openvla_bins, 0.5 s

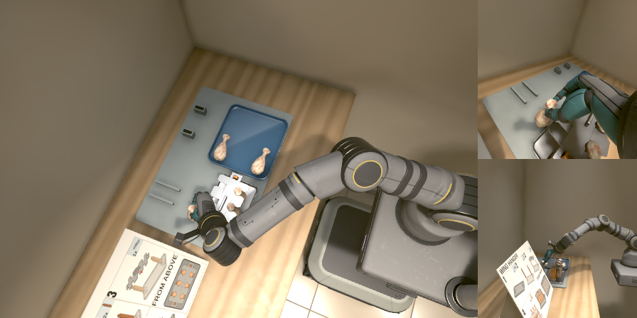R -119 130 869, -43 29 86, 6 -94 35, 8, tips 13 24 105, 13 53 105, 6 37 56. Base. Camera 964, -8 -35 -93

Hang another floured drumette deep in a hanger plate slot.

154 138 124 128 128 130 0 128 128 128 128 128 128 128 128 128 128 128 128
